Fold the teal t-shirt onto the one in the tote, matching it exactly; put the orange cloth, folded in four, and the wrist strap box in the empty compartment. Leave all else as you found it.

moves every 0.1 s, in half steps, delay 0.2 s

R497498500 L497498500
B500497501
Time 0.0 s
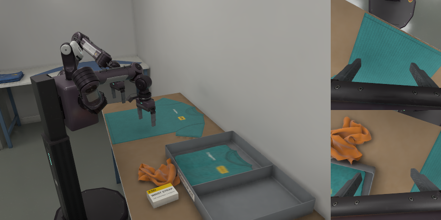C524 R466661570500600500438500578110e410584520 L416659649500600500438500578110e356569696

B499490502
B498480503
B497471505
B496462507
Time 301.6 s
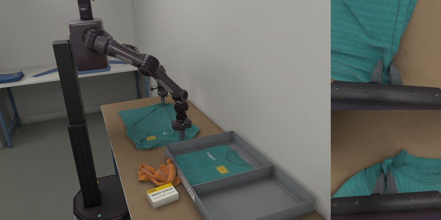C524 R514715612500600499405499469004e471588586 L485715752504599490468511594014e428600733

L494500489493500498500
L495500486493502498500
hold
L494498489497500500500
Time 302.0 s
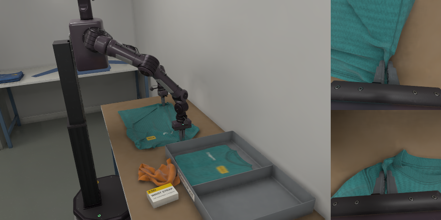C524 R514715612500600499405499469004e471588586 L485715751505599486468515594006e428600733

hold
L494500492
L492500493
hold
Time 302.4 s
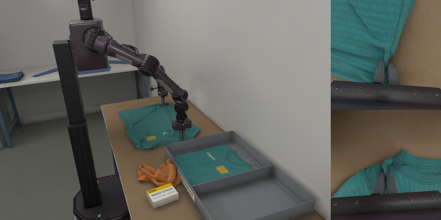C524 R514715612500600499405499469004e471588586 L485715750505599484468517593006e428600733

hold
R497492500 L487496493e491494527
R500480500502498499500 L488482491e480486556
R503466500 L492462496
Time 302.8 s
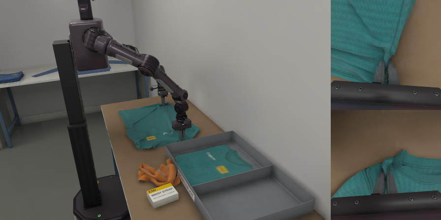C524 R514714612500600499405499468004e471588586 L485715750505599484468517593006e428600733

R503454500 L492446503498502497500
R503442500502500499500 L492436503498502497495
R506436501500500497500 L494432502498500497500
R510434500500500497500 L497432502499500496500
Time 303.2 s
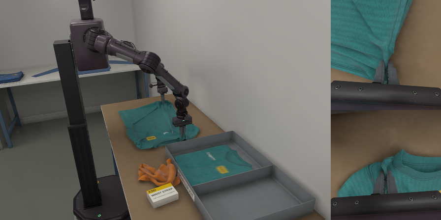C524 R515707612500600500405500468004e473583581 L484707751506598483469518593006e421595750

R513434500502500496500 L498432504499500496500
R511434501 L499432506499498496500
R511432501500500497500 L499432506499498496500e485468529
R511432501500500497500e503462488 L498434504e487466523
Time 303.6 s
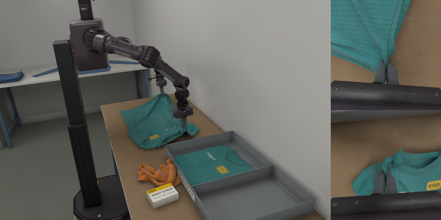C524 R518692612503600501405504468004e473574574 L484692751509598483469519593004e412589762

R511434501502500496500e501464489 L498434504499500496500e490472520
R514434502 L499434506499500496500
R514434502500500497500 L501434504499500496500
R512434503502500496500 L502434503499500496500
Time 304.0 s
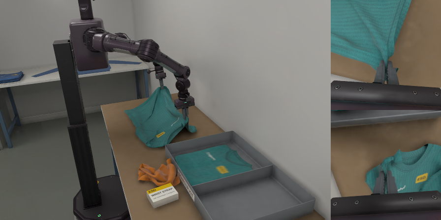C524 R521677613506600502406507468004e473566569 L485677753513598483469520593004e407582769

R512434503502500496500 L502434503499498496500
R514432505501500494500 L502432503501498494500
R514434505502500493500 L502434503501500494500
R515434506502500493500 L506432505502500493500
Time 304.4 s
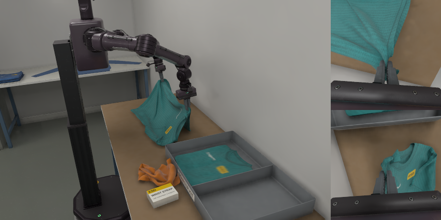C524 R524663614509600503406510468004e471559565 L486663754516597483469521593004e403577773

R516434505502500493500e499470498 L505434504502498493500e504490502
R515434506502500493500 L508434504502498493500e502474506
R516434505502500493500 L508436504501498494500
R515434503501500494500 L509432505502498493500
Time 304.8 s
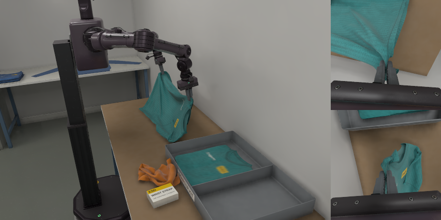C524 R528648615515599505406515468004e470553562 L487648755521597485469521593004e400573775

R516432505502500493500 L508434504502498493500
R515434506502500493500 L509434505502500493500e511468501
R516434505502500493500 L512432506502500493500e507454502
R518434506502500493500 L512432506502498493500e508452501
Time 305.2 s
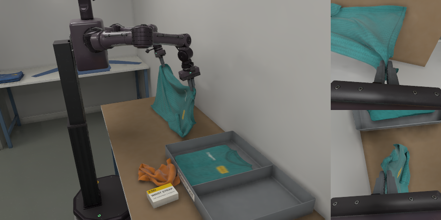C524 R532634616519598507407520469004e468549560 L490634756526596487469521593004e399567777

R518434506502500493500 L511434504501498494500e510456500
R518434506502500493500 L512436506501498494500e508454497
R521434507502500493500 L512436506502498493500e506452495
R519434505501500492500e501464517 L514434505502500493500e509452493
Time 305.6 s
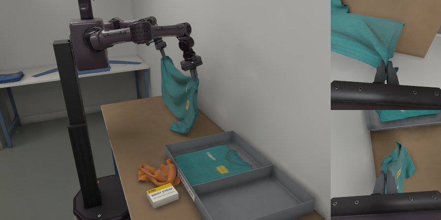C524 R537619618524597509408526469004e467543560 L493619757531594488469522593004e399557778

R519434505501500492500e499454518 L514432505502498493500e511454491
R521434507504500492500e501464517 L515434506502498493500e508452491
R521438507504500492500e501470517 L515438506504498492500e507460489
R523436507503500490500e499466521 L518436506504498492500e509460488
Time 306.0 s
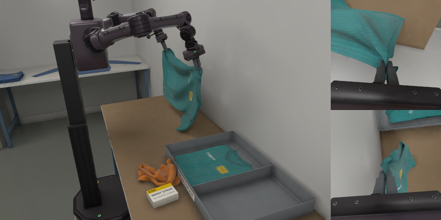C524 R542605620529595510410531469004e467536562 L497605759536593491469521593004e399546777

R523434507503502490500e500470523 L518436506503498490500e510464487
R523436507503502490500e503476523 L519434508503498490500
R525436509503500490500 L519436508501498492500
R525436509503500490500 L521436507501498492500
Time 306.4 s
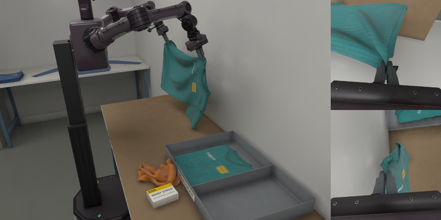C524 R547591621535593512412537471004e466529565 L502591761542590493469521593004e399537775

R525438509503500490500 L521440507504498492500e517464479
R523444507503500490500 L521444507504498492500e514462479
R519454505502500493500 L516450505502498493500
R512464503502500496500 L510464503502500496500
